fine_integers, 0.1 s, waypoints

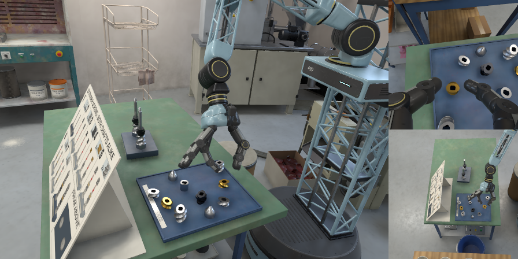R 672 316 86, -1 61 -79, 100 0 -1, 38, tips 0 -32 176, 30 125 157, 0 29 178, -30 125 157. Camera 948 927 532, -24 -86 -46, -97 24 6
67174,31577,8613,-18378,-18361,-6161,3832,0,-3219,17555,3034,12489,15662,0,2943,17785,-3034,12462,15675

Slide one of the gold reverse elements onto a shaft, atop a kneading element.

67304,31602,7195,-18521,-18300,-6182,3805,0,-3174,17565,3034,12495,15655,0,2976,17794,-3034,12468,15668
